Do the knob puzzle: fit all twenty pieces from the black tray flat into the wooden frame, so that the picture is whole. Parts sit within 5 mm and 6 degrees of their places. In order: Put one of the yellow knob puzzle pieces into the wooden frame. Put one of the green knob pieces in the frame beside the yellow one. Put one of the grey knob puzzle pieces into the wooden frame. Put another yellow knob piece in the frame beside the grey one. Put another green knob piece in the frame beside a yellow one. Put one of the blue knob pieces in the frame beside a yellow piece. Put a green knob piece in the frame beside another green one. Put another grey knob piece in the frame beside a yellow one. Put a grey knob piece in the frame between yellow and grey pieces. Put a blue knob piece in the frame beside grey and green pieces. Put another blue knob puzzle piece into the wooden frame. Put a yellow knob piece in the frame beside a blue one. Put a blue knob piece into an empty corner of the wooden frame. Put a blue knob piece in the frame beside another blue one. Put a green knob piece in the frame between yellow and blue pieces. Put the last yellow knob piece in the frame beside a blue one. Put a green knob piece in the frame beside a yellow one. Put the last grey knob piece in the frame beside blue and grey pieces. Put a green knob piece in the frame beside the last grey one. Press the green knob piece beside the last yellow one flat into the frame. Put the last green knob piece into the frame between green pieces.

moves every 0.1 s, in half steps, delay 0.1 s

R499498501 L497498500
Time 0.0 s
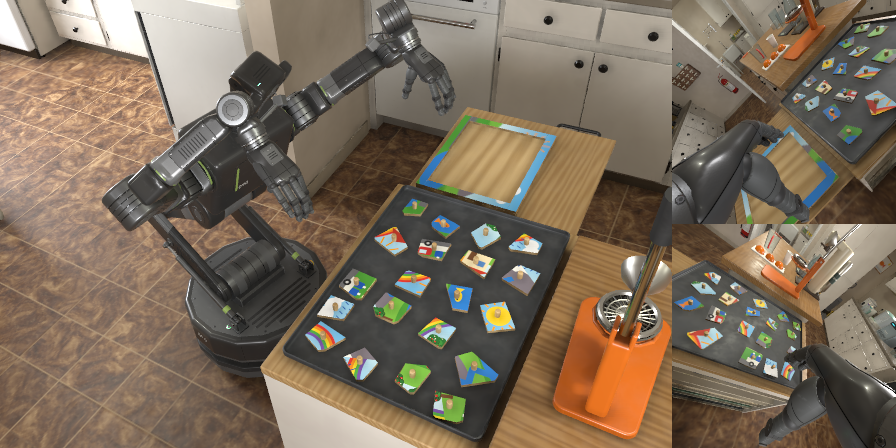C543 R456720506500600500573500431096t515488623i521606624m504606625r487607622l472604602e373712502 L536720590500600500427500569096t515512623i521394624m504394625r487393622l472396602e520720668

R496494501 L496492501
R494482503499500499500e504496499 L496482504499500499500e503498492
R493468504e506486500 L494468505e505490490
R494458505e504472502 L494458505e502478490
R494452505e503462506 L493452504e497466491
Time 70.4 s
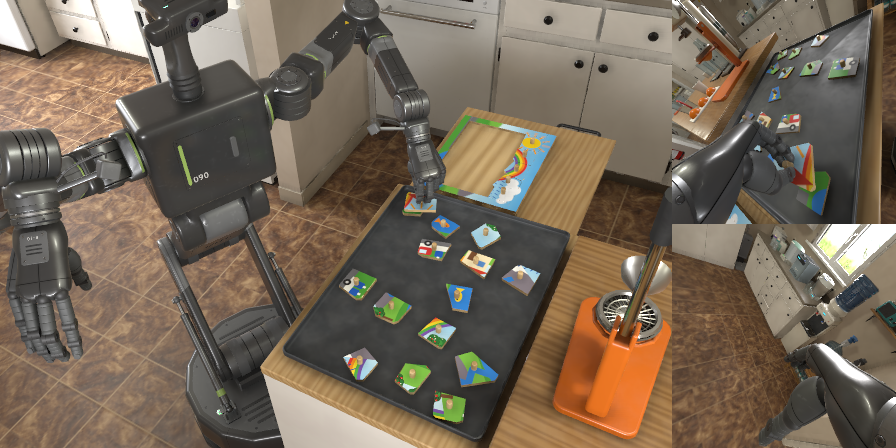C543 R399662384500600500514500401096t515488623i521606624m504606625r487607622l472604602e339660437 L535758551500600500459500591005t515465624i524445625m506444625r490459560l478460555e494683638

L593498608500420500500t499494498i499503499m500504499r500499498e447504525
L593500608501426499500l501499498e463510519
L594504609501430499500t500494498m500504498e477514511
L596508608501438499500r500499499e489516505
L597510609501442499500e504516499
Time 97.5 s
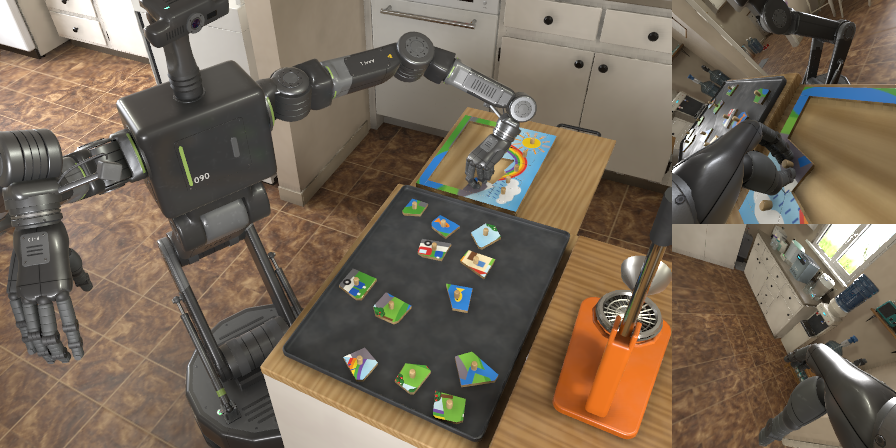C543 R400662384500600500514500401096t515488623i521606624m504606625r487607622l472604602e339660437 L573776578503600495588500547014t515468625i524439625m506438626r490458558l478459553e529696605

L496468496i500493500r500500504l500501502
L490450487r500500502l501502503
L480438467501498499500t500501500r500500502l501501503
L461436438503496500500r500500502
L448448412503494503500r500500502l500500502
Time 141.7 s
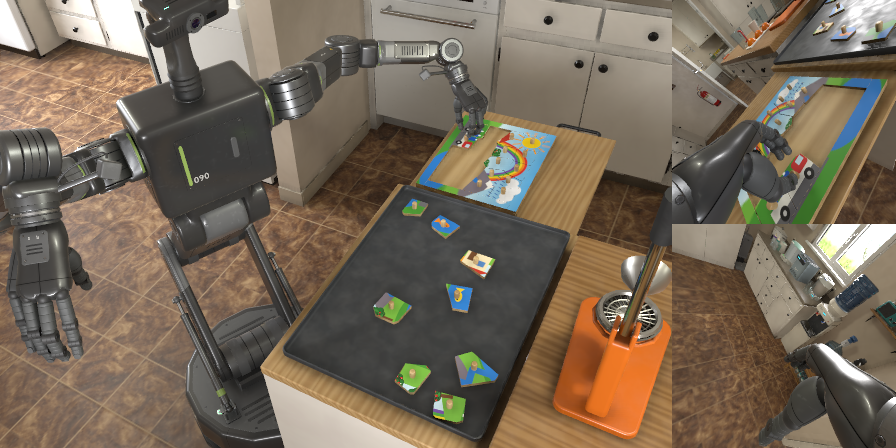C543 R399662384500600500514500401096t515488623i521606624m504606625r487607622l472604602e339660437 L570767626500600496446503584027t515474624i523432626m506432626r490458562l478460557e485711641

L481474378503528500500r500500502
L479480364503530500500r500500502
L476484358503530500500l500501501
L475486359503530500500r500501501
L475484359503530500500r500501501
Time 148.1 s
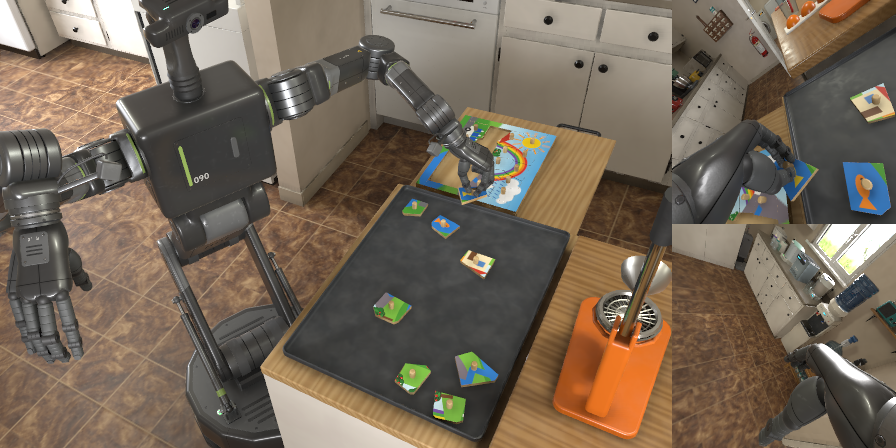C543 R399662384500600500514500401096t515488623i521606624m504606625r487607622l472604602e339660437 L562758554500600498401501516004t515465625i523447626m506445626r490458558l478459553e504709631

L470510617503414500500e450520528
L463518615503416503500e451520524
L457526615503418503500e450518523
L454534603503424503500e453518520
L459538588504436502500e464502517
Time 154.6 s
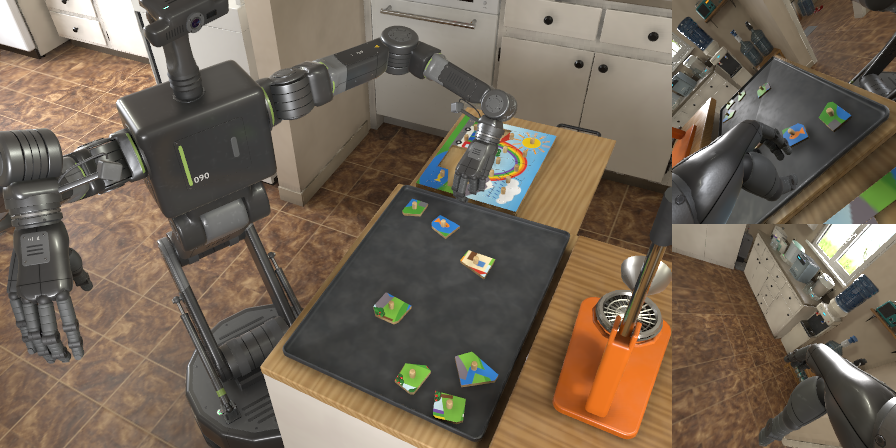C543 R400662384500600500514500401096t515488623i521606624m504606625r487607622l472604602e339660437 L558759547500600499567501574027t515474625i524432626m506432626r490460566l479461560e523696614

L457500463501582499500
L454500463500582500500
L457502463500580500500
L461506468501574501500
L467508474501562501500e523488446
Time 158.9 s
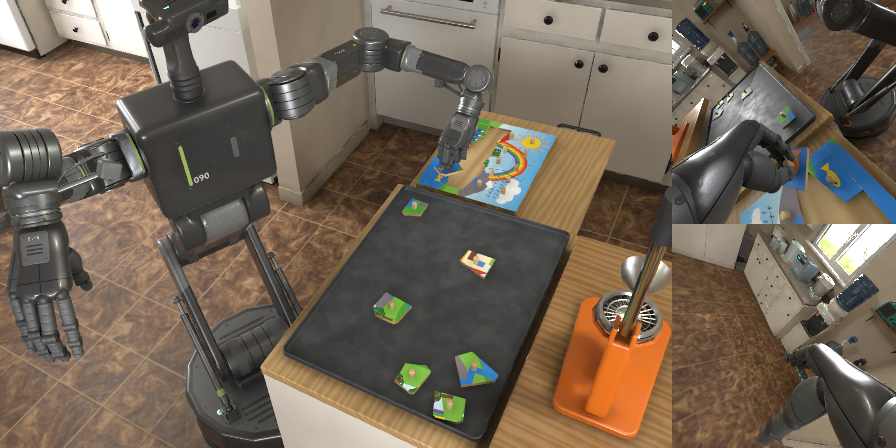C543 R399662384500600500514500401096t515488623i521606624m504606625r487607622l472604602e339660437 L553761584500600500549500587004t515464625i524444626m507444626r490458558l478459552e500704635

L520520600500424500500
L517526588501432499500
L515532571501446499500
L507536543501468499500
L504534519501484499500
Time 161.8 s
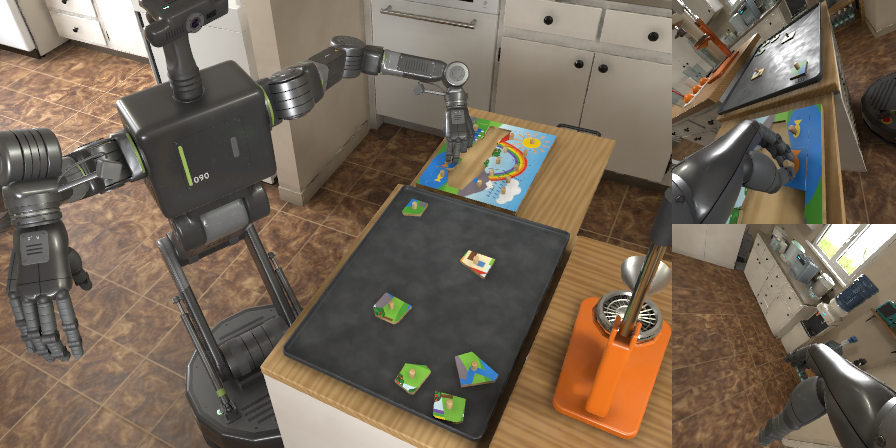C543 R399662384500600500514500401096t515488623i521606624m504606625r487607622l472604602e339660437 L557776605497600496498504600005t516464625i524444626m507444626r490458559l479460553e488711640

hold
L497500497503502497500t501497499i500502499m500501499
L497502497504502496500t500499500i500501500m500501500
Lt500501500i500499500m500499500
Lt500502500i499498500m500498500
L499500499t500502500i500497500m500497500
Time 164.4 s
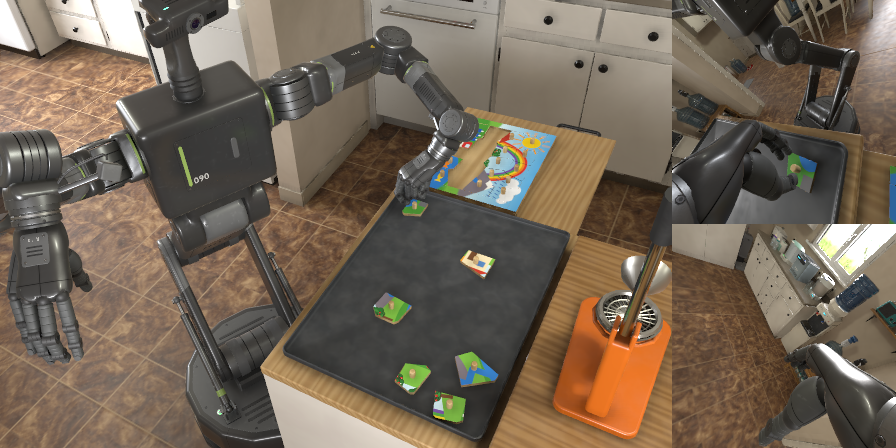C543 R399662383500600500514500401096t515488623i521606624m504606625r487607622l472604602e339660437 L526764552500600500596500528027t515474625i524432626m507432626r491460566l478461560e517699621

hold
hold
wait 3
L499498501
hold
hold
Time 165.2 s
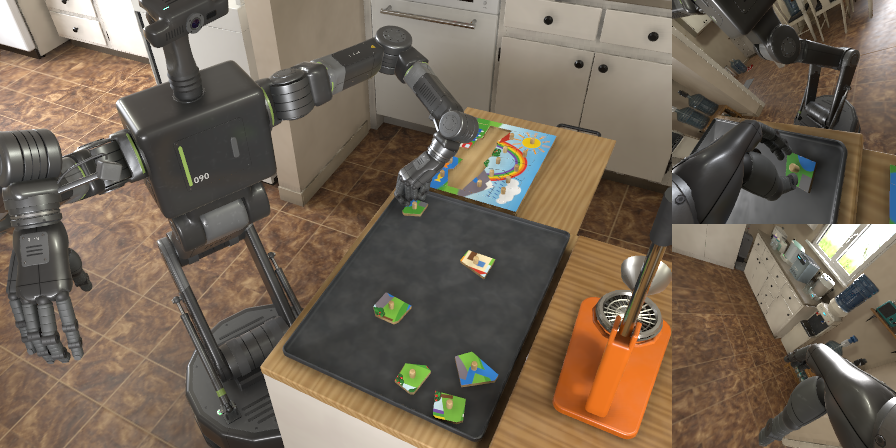C543 R399662384500600500514500401096t515488623i521606624m504606625r487607622l472604602e339660437 L527765552500600500596500528027t515474625i524432626m507432626r491460566l478461560e517699621

hold
L500506500t500493500i500506500m500506500
L500514500
L500518500t500494500i500507500m500506500
L500518500t500494500i500507500m500506500
L500514500t500494500i500507500m500506500
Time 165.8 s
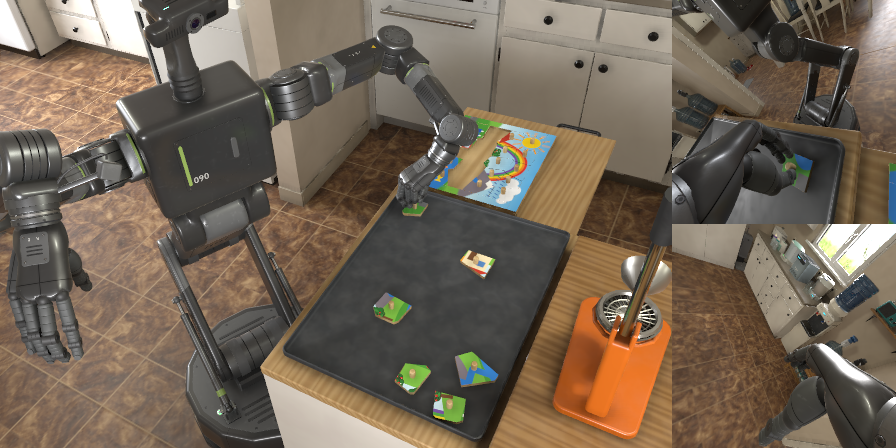C543 R399662384500600500514500401096t515488623i521606624m504606625r487607622l472604602e339660437 L527768552500600500596500528013t515467625i524440626m507439626r491460566l478461560e518698620

L499506499t500494499i500507499m500506499
L499502499t500498499i499505499m500502499
Lt500493498i499502499m499503498r499500499l500500499
Lr499500497l501500497
L500496500r500500497
L499488499r500500497l501500497
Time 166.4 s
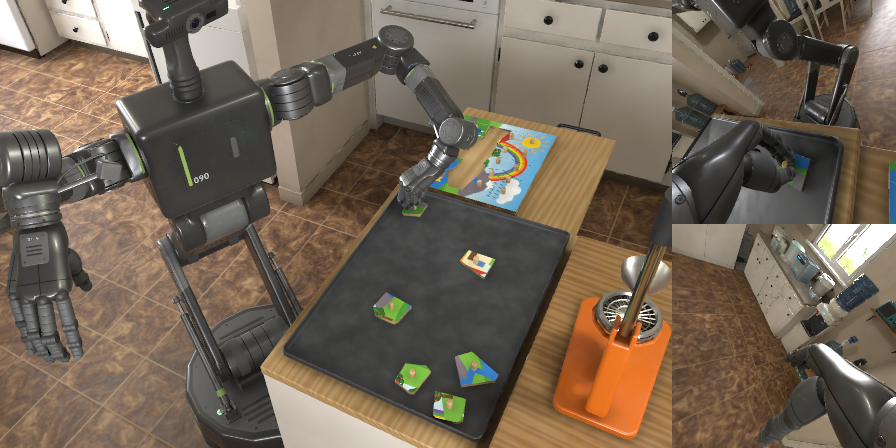C543 R399662384500600500514500401096t515488623i521606624m504606625r487607622l472604602e339660437 L527770552500600500596500528005t515464625i524446625m506443625r490460565l479461558e518698620

L500476500t500494498r500500497l500499498
L504458507500494500500
L509448519500486500500
L523454545500468500500m500504499r500499499l500499499e453518544
L538468569500450500500e436526555
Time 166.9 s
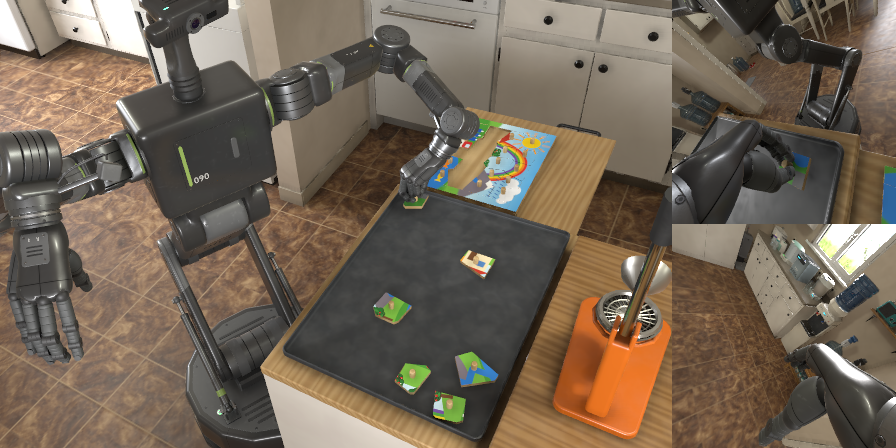C543 R399662383500600500514500401096t515488623i521606624m504606625r487607622l472604602e339660437 L528762554500600500595500532004t516463625i524445625m506442625r490460561l479460555e515699623

L552484594501434501500i499503499r500499499e420528561
L559496607501426501500t499493498m500505498r500499499l500500499
L563506614500420500500r500499498
L566512614500418500500l501500499
L564514612501418499500l501500499
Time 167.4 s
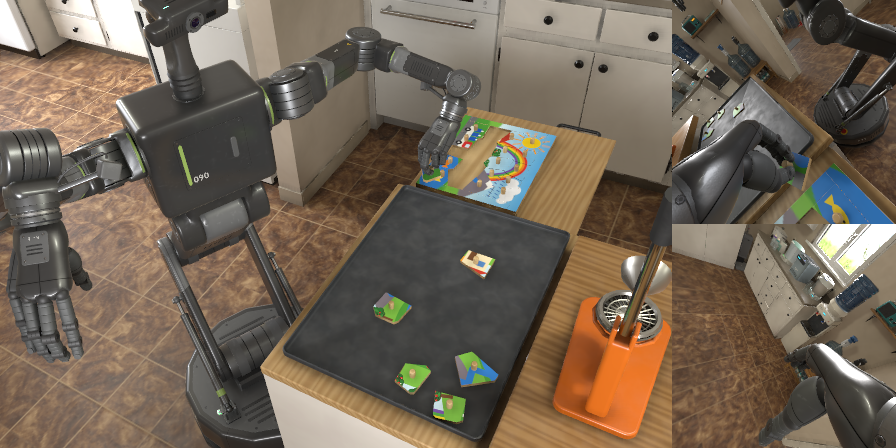C543 R399662384500600500514500401096t515488623i521606624m504606625r487607622l472604602e339660437 L541759577500600499563501578004t515463625i523445625m506442626r490458559l478459554e497704637

L566516614501418499500e451512521
L563518611501420499500e461516514
L565518607501422499500
L555524591501432499500
L544532574501446499500
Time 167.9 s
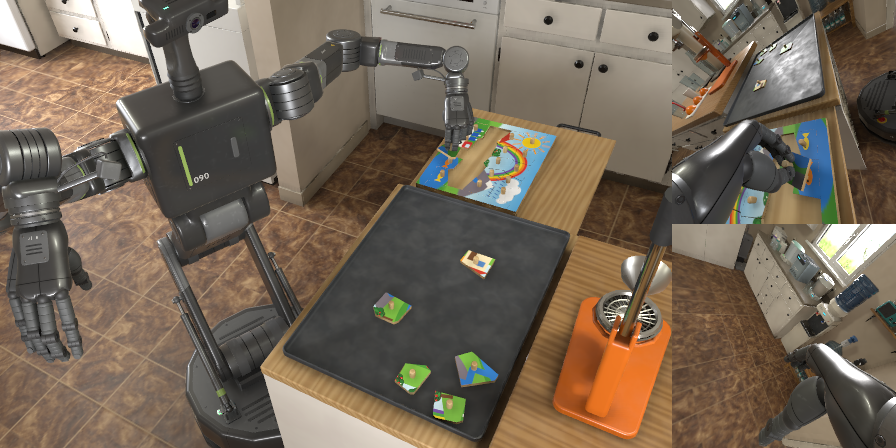C543 R399661384500600500514500401096t515488623i521606624m504606625r487607622l472604602e339660437 L557763606499600499497501600004t515463625i523445625m506442626r490458558l479459553e486707642

L527536543501468499500
L514534517503484500500
L504522499
L502512496t500495498i500502499m500504498
hold
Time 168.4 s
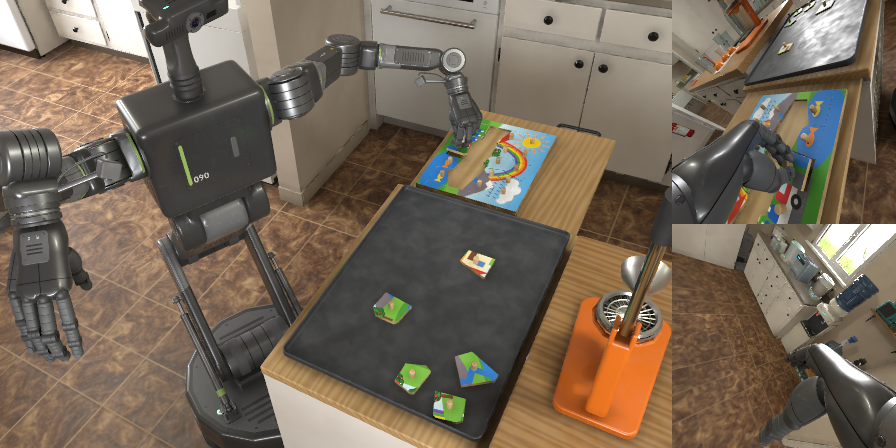C543 R399662384500600500514500401096t515488623i521606624m504606625r487607622l472604602e339660437 L564772617499600500470500595004t515463625i523445625m506442626r490458558l479459553e485711641

Lr500500501l500500501
Li500501500
hold
hold
hold
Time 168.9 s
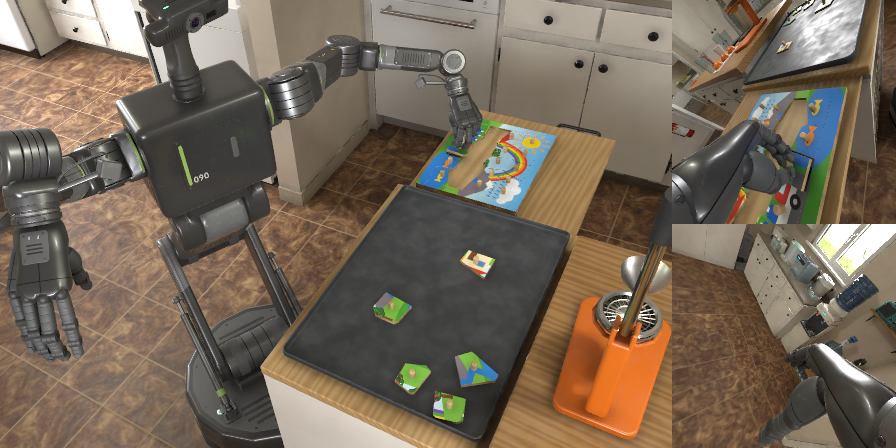C543 R399662384500600500514500401096t515488623i521606624m504606625r487607622l472604602e339660437 L564772617500600500470500595005t515464624i524445625m506442626r490458559l479459554e485711641

hold
L499498496
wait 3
L500498497497502497500
L500500497492504491500
L499504499490502493500
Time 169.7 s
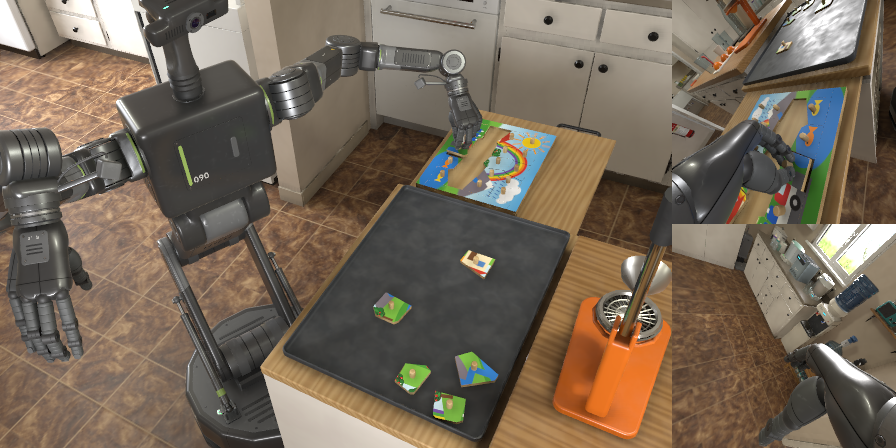C543 R399662384500600500514500401096t515488623i521606624m504606625r487607622l472604602e339660437 L564773616500600499471501596005t515464624i524446625m506442626r490458559l479459554e485711641

L499504499493502496500
L499504499
L500506497
L499506499
L497504500
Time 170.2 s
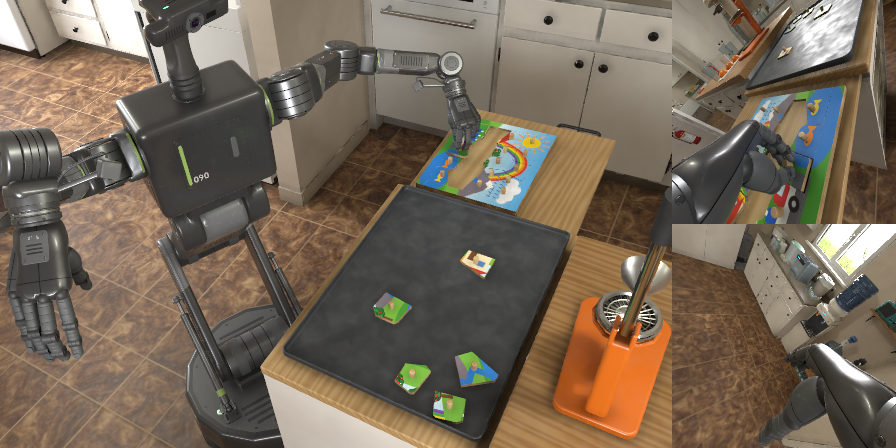C543 R399662384500600500514500401096t515488623i521606624m504606625r487607622l472604602e339660437 L564774616504600494472507596005t515464624i524446625m506442626r490458559l479459554e484714641

L497504500
L499504499
hold
hold
hold
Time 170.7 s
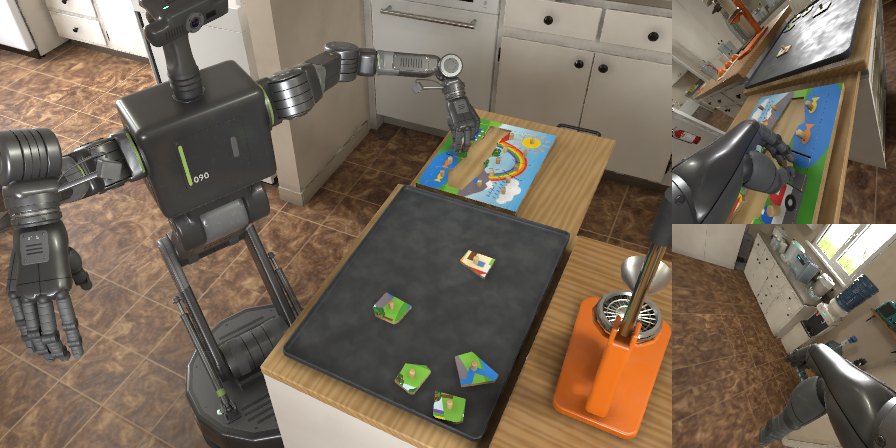C543 R399662384500600500514500401096t515488623i521606624m504606625r487607622l472604602e339660437 L564776617504600494472507596005t515464624i524446625m506442626r490458559l479459554e484715640

L499500499t500497499m500502499
L499504499t500501500i500501500m500501500
Li500499500m500499500
Lt500502500i500498500m500498500
L499500499500500500500t500502500i500497500m500497500
L499498499t500504500i500496500m500497500
L499488499t500510500i500490500m500493500r500500502l500500502
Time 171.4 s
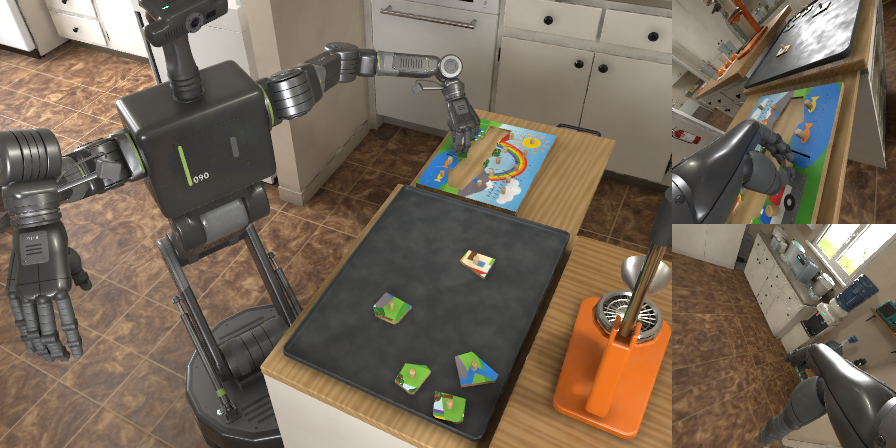C543 R399662384500600500514500401096t515488623i521606624m504606625r487607622l472604602e339660437 L564776617504600494472507596008t515465624i524444625m506440626r490458559l479459554e484715640

L499474496t500513500i500490500m500493499r500501505l500501504
L501456483500502500500t500507500
L500444465503506500500t500501500m500498500r500501503l501501503
L498446428504512502500r500500502l500500502
L495460395506518503500r500500502l500500501
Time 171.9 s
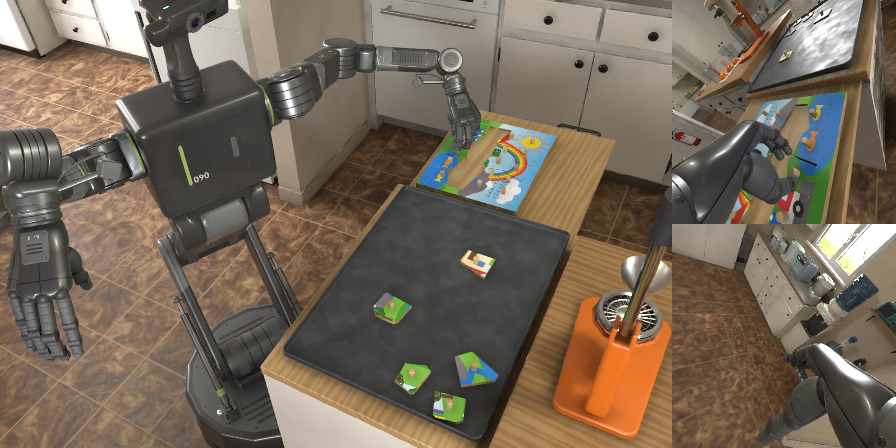C543 R399662384500600500514500401096t515488623i521606624m504606625r487607622l472604602e339660437 L564769614504600494474506596028t515476624i524433625m506432625r490459564l479460558e483712641

L495470370506522503500l500500501
L493478358507524504500
L493480353506524503500
L492480354504524502500
L492482354503524500500
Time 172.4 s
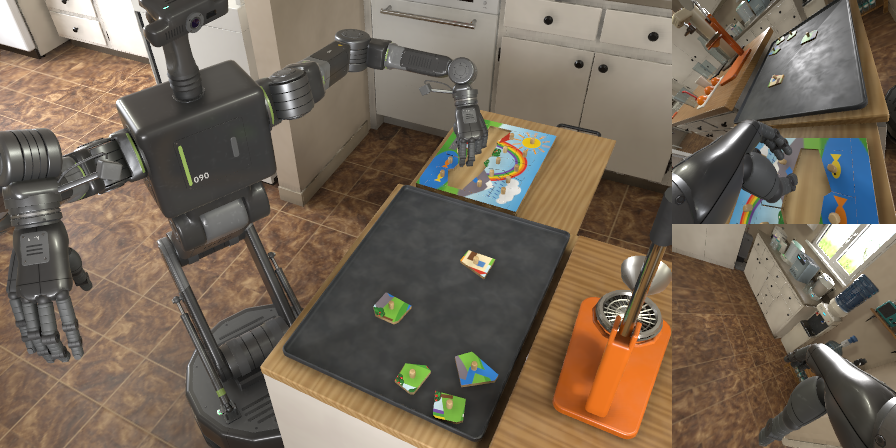C543 R399662384500600500514500401096t515488623i521606624m504606625r487607622l472604602e339660437 L562761579500600500494500600027t515474624i524433625m506432625r490459566l479461560e497705636

L493486355500524500500
L493490355499526501500
L492494354500526500500
L492496354499524499500
L490498355499524499500
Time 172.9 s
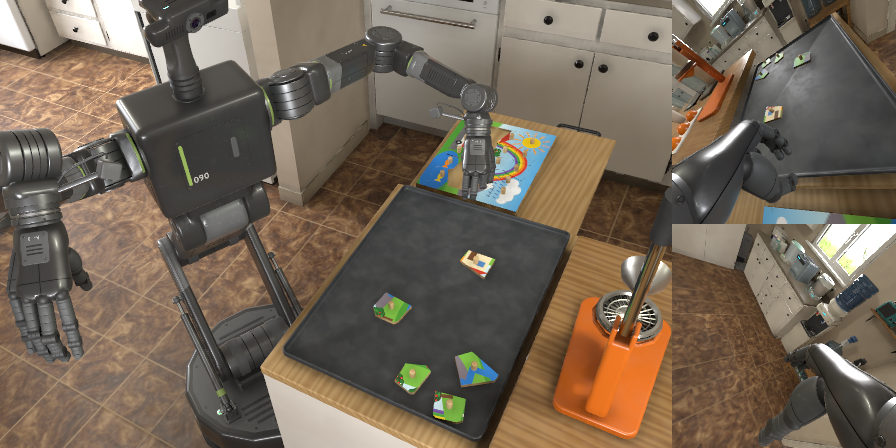C543 R400662384500600500514500401096t515488623i521606624m504606625r487607622l472604602e339660437 L560759543500600501516499599027t515474624i524433625m506432625r490459566l479461560e518698620

L493496355499524499500
L493498358500524500500
L493502372500522500500
L493508394499518499500e543478399
L495516431497512500500e525488427
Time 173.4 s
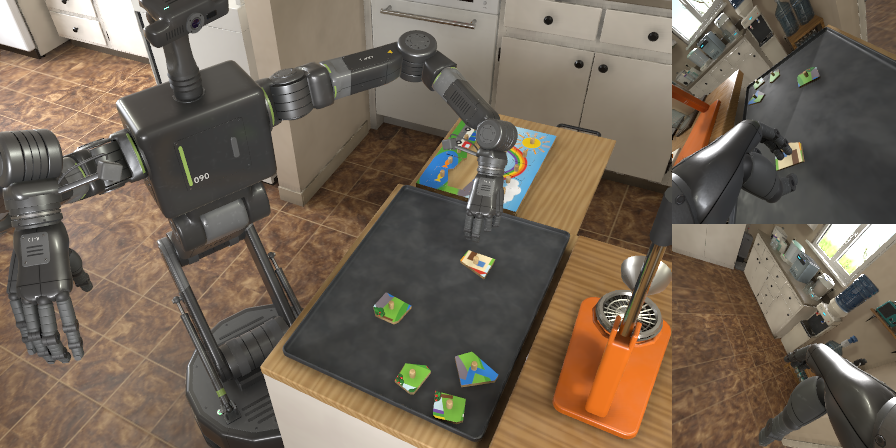C543 R400662383500600500514500401096t515488623i521606624m504606625r487607622l472604602e339660437 L558760512500600502534499594027t515474624i524433625m506432625r490459566l479461560e532692597

L497520462497506500500e513494458
L496520487
L497512497
hold
L499500501
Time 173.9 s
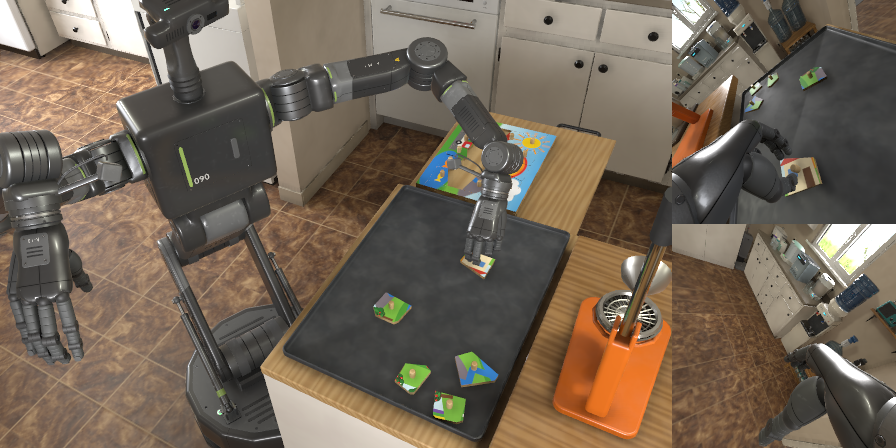C543 R400662383500600500514500401096t515488623i521606624m504606625r487607622l472604602e339660437 L558764501500600501540499592027t515474624i524433625m506432625r490459566l479461560e536691586

hold
hold
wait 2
L496498504
hold
hold
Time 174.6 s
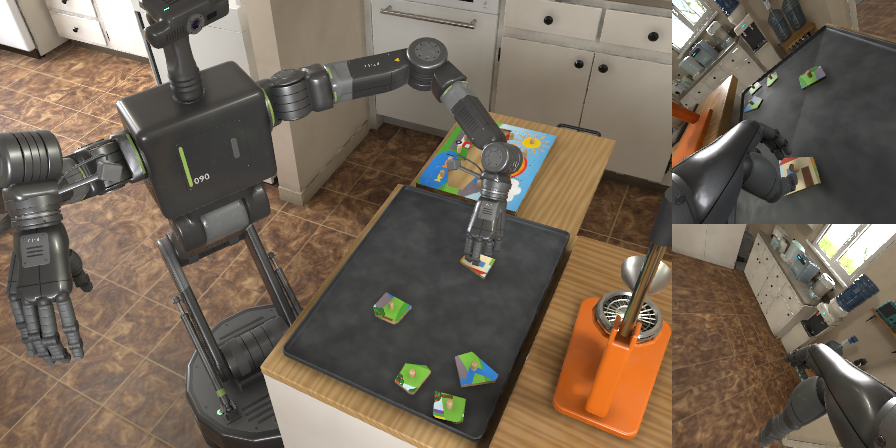C543 R400662383500600500514500401096t515488623i521606624m504606625r487607622l472604602e339660437 L557765502500600500540500592027t515474624i524433625m506432625r490459566l479461560e536691586

L499496501
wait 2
L500506500t500496500i500505500m500505500
L500514500
L499518501t500496500i499506500m500505500
L499516501t500497500i499506500m500505500
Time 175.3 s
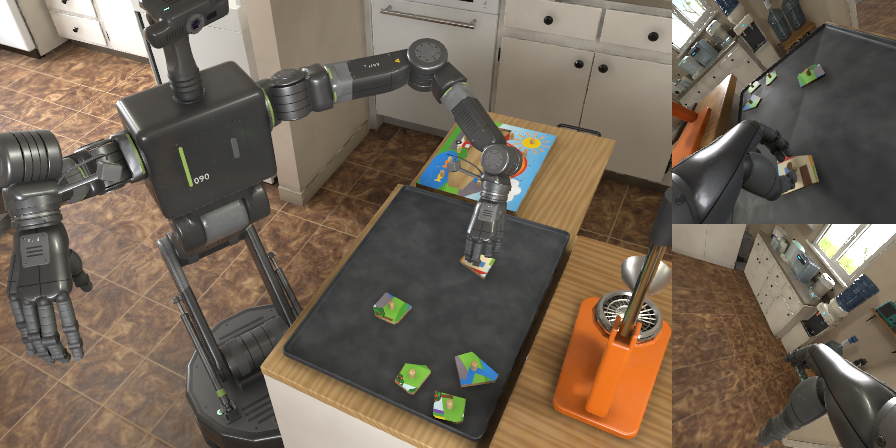C543 R400662383500600500514500401096t515488623i521606624m504606625r487607622l472604602e339660437 L558767502500600500540500592019t515471624i524437626m506436625r490459566l479461560e536691586

L499512501t500497500i500506500m500505500
L500508500t500497501i500506500m500506500
L499500499499500499500t500497501i500506500m500506500
L497498500t500496500i500506500m500506500
Lt500498499m500506499
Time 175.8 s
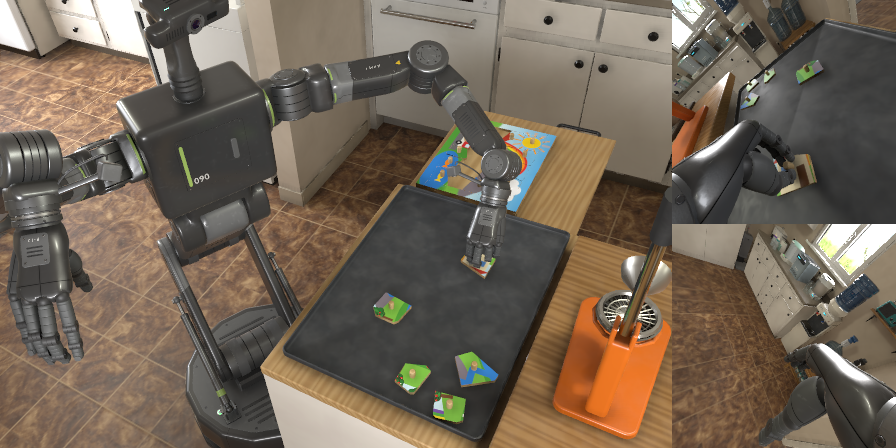C543 R400662383500600500514500401096t515488623i521606624m504606625r487607622l472604602e339660437 L558769502500600500540500592007t515468625i524446626m506445626r490459566l479461560e536692585

L499496501t500493498i499502498m500502498r500500499
L499486501t501490497i499502498m499502498r500500497l500500497
L500472503l501500497
L501456513i499503499m500503498r500500497
L505444526t500493498i499504499m500504498r500500497l501499498
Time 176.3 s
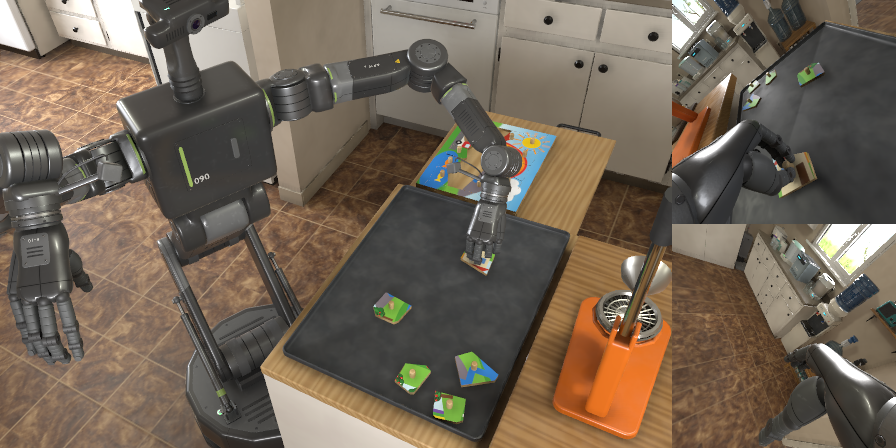C543 R400662383500600500514500401096t515488623i521606624m504606625r487607622l472604602e339660437 L558766502500600500540500592004t516465624i524446625m506445626r490459563l479461557e536692586

L512452557t500495499l500500498
L520470586r500500497l500500498
L529486615500496500500t500494498l500500498
L531494630501492501500t500494498i499502499m500503499r499499498
L534496638501486501500m500502499l500499499
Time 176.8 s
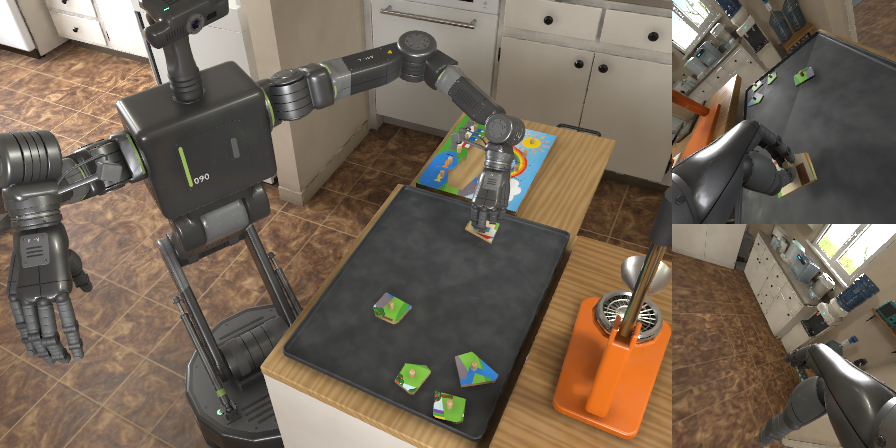C543 R400662383500600500514500401096t515488623i521606624m504606625r487607622l472604602e339660437 L563758521501600500538500593004t515466624i524447626m506445625r490459559l479460554e531693600

L534498638500482500500m500503499
L534498635500474500500i499503499e447526572
L534500635501470499500t500493498i499504498m500504498e446530565
L534504635501464501500i499504499r500499499
L535508637501458501500l500500499
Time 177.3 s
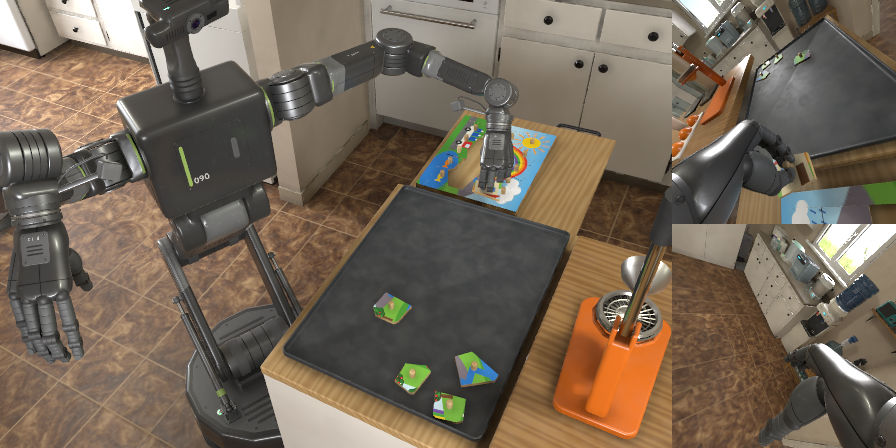C543 R400662384500600500514500401096t515488623i521606624m504606625r487607622l472604602e339660437 L573758556501600500518500598004t515465624i523447625m506445625r490459559l478459553e518699620

L534510635503452500500t500494498
L534508633501448499500
L534510635501442499500t500493498
L534510635501436499500
L535510637501430499500
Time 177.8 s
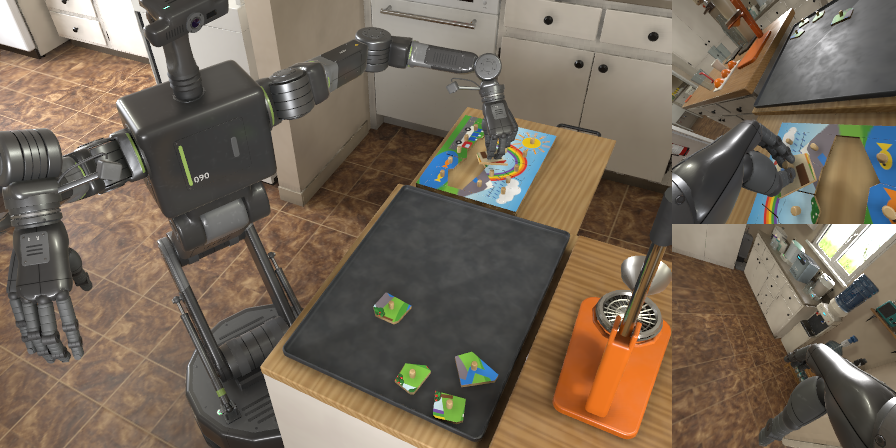C543 R399662384500600500514500401096t515488623i521606624m504606625r487607622l472604602e339660437 L583762594500600500467500595004t515466624i523447626m506445625r490458558l478459552e503703633

L536508634500426500500
L536510631501422501500
L533510626503420500500
L528514608501426499500
L523522586501438499500
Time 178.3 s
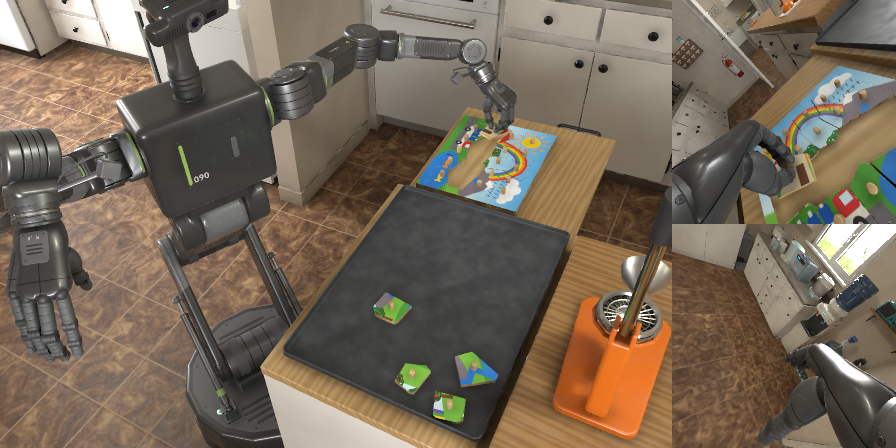C543 R399662384500600500514500401096t515488623i521606624m504606625r487607622l472604602e339660437 L591764625499600500419499559004t515466624i523447626m506445625r490458558l478459552e498702636

L517532553501458499500
L511536526501478499500
L505528506501492499500
L501514499
hold
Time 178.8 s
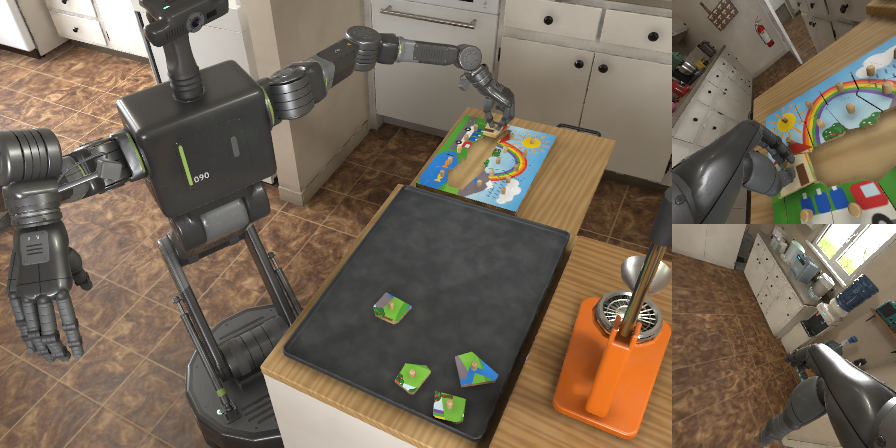C543 R399662384500600500514500401096t515488623i521606624m504606625r487607622l472604602e339660437 L594772635500600500407500536004t515466624i523447626m506445625r490458558l478459552e498704636

hold
hold
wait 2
L502498493
hold
hold
